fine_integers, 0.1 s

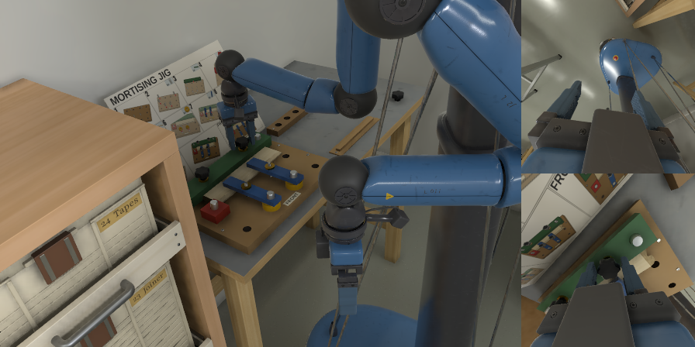R 374 -337 880, 0 0 -100, -93 -38 0, 46. L 139 216 925, 0 0 -100, 0 -100 0, 94. Base. Camera 180 807 1596, 11 -81 -58, -99 -6 -11
37374,-33721,87973,-26079,17489,-12,4637,13916,21607,92471,-31413,0,4,9400,0,0,0

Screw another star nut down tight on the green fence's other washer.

37375,-33717,87955,-29626,10402,-5,4637,13925,21626,92465,-31414,0,3,9400,5,15,1
